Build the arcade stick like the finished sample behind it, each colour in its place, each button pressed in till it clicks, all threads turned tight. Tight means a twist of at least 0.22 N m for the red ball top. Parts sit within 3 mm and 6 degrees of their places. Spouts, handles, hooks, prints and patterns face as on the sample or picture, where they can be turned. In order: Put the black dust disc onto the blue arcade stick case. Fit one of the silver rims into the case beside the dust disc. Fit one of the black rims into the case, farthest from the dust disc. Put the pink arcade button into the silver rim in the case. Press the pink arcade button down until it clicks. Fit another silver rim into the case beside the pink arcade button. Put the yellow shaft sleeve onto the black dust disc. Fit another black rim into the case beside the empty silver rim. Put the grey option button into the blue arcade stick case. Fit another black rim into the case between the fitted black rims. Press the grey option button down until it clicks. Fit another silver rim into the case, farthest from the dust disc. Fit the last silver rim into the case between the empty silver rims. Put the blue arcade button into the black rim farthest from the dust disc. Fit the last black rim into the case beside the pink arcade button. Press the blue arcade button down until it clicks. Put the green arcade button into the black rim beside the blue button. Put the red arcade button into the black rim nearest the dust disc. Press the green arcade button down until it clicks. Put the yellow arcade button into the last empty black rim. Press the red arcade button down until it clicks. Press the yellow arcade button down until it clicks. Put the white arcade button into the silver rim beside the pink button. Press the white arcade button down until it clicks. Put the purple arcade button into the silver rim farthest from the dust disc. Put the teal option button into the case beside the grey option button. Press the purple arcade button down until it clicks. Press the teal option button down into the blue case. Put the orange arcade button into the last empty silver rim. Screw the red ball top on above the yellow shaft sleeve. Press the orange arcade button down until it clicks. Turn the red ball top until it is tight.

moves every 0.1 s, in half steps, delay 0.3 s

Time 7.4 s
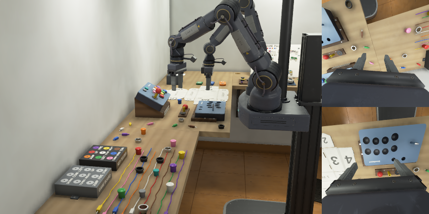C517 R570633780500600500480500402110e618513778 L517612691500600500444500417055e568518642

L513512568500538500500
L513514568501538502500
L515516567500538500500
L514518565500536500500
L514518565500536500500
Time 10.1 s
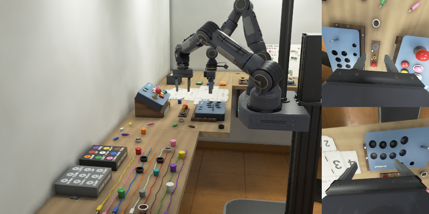C517 R573639785500600500480500402110e617514780 L528630752500600500402500520055e555543683

hold
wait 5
L502510499
L503524501
L503548503
L501566504
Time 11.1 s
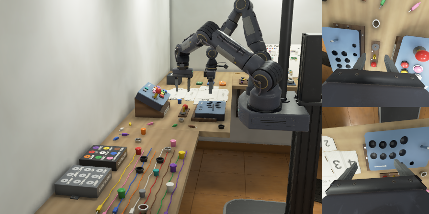C517 R573638785500600500480500402110e617514780 L528630752500600500402500520055e555543683

L502580506
L503578508
L502564506
L501544504500500500500
L503524501
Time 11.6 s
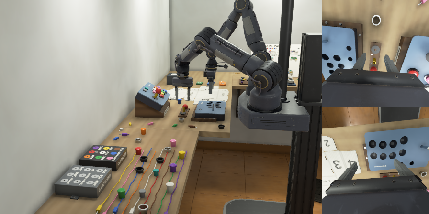C517 R573638785500600500480500402110e617514780 L528646753500600500402500520055e553550687

L502512499
hold
hold
hold
hold
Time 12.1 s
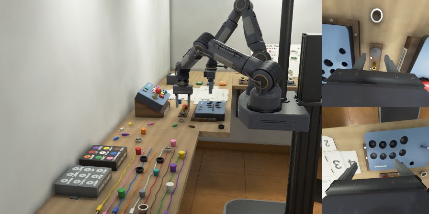C517 R573638785500600500480500402110e617514780 L529655754500600500402500520055e552557690

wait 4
L501510497
L502522499
L502536499
L502540499
L501530497
L501516497
L501504497
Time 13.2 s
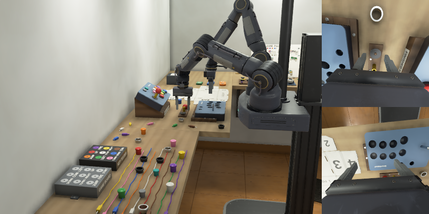C517 R573638785500600500480500402110e617514780 L529659755500600500402500520055e551560692

hold
hold
L501500497502500499480
hold
L501498497
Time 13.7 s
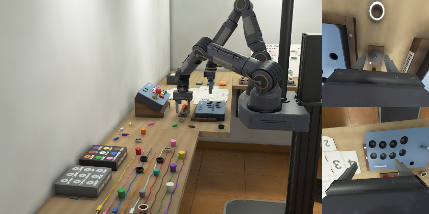C517 R573638785500600500480500402110e617514780 L529663755500600500402500520055e551562693

hold
hold
hold
hold
hold
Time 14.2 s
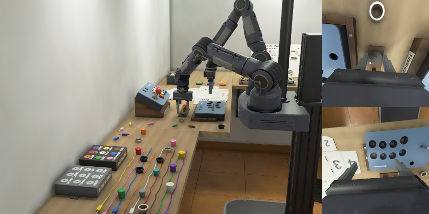C517 R573638785500600500480500402110e617514780 L529664755500600500402500520038e551562692

R499498498500494500500 L503484497500500500496
R497498499500488500500 L507468496e499484490
R496498499500480500500 L526450489
R494498500501474502500 L546440480
R492498501501468502500 L571436471
R491498503502464499500 L587442464
R488500502502462499500 L597448462
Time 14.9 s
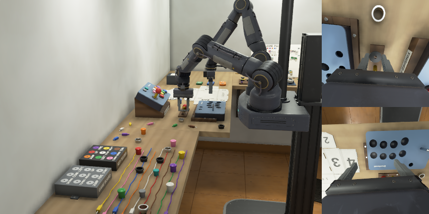C517 R572638785500600500488500401110e616515781 L530658754501600500402500520038e551558690

R488500502500464500500 L597452462
R490500501500464500500 L597462462
R490498501500464500500 L591472462
R490498501500462500500 L576486468
R488500502501462502500 L557496476
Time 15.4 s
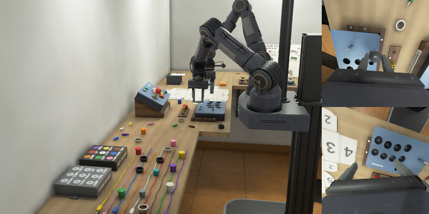C517 R569639786500600500520500402110e615516783 L552644746500600501402500520038e559538683

R488502502501462502500 L537500485
R488500502500464500500 L516500492
R490500501500464500500 L507500496
R490500501500462500500
R490500501500462500500
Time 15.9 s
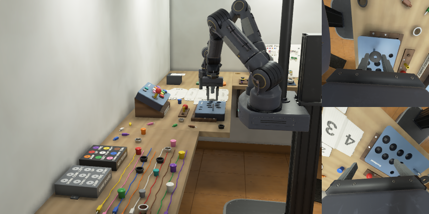C517 R566639787500600500551500414110e614518785 L569640739500600500402500520038e567529681

R488502502500464500500
R490502501500464500500
R490502501501462502500
R490502501501464502500
R490502501500462500500
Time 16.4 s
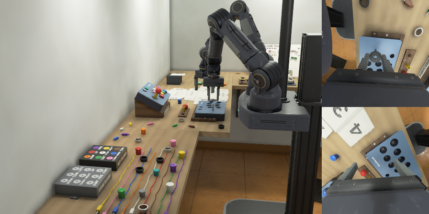C517 R563640788500600500577500436110e612520787 L570641738501600500402500520038e567529681

R490502501500466500500
R490502501500468500500
R492500501500474500500
R496500501500482500500
R498498501501490502500
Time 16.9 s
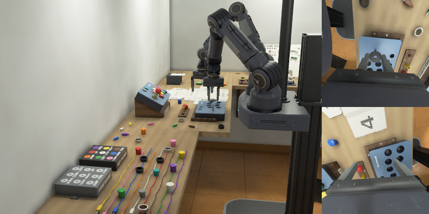C517 R560641789500600500594500465110e611522790 L570641738501600500402500520038e567529681

R499498498501494502500
hold
hold
hold
hold
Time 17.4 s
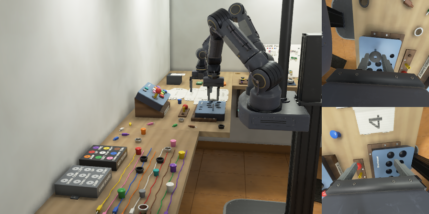C517 R559641789499600500598500479110e611523791 L570641738501600500402500520038e567529681

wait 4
L501502497
L502508499501502502500
L502512499
L503514497
L501514497
L501512497
L501512497
